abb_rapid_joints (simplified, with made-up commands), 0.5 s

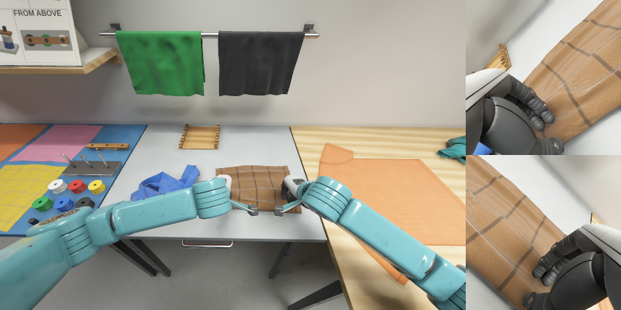R joints 36 36 -45 124 13 -89 55, 476 -168 790, 2 0 -100, 100 -2 2, 20, tips 15 29 124, 21 64 125, 4 65 125. L joints 59 19 -74 111 14 -95 76, 478 25 789, 2 0 -100, -100 1 -2, 20, tips 15 -29 124, 21 -64 125, 4 -65 125. Torso joints 233. Base. Head 0 45. Camera 180 0 1290, 71 0 -71, 0 -100 0
T_ROB_R: MoveAbsJ [35.6,36.1,-45.3,124.4,13.4,-88.9,54.6], v10, fine, tool0;
T_ROB_R: g_MoveTo 19.9;
T_ROB_R: Set_thumb [15.4,29.5,124.0];
T_ROB_R: Set_index [21.1,64.2,125.4];
T_ROB_R: Set_middle [4.0,64.7,125.0];
T_ROB_L: MoveAbsJ [58.6,18.6,-74.2,111.1,14.4,-95.2,75.7], v10, fine, tool0;
T_ROB_L: g_MoveTo 20.5;
T_ROB_L: Set_thumb [15.3,-28.9,124.3];
T_ROB_L: Set_index [21.0,-64.0,125.4];
T_ROB_L: Set_middle [4.1,-64.8,125.2];
Set_torso [233.3];
Set_base [0.0,0.0,0.0];
Set_head [0.1,45.0];

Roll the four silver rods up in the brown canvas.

T_ROB_R: MoveAbsJ [37.4,35.2,-45.3,121.5,14.4,-87.7,53.6], v30, fine, tool0;
T_ROB_R: g_MoveTo 19.7;
T_ROB_R: Set_thumb [15.3,29.8,123.7];
T_ROB_R: Set_index [21.1,64.1,125.3];
T_ROB_R: Set_middle [4.0,64.9,125.2];
T_ROB_L: MoveAbsJ [59.3,18.1,-73.4,108.4,15.2,-93.4,74.4], v30, fine, tool0;
T_ROB_L: Set_thumb [15.2,-28.8,124.4];
T_ROB_L: Set_index [20.7,-63.7,125.0];
T_ROB_L: Set_middle [4.4,-64.5,125.2];
Set_head [0.1,44.9];
